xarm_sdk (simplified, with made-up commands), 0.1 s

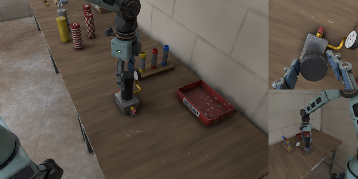R 505 -71 144, 0 0 -100, 95 31 0, 64. Base. Camera 85 -510 662, 53 50 -68, 70 -72 2
arm.set_servo_cartesian([505.2, -70.6, 144.5, -180.0, -0.1, 108.1])
arm.set_gripper_position(391)
base.move(0.0, 0.0, 0.0)

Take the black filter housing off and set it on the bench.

arm.set_servo_cartesian([505.2, -70.6, 144.5, -180.0, -0.1, 81.1])
base.move(-0.2, 0.0, 0.0)
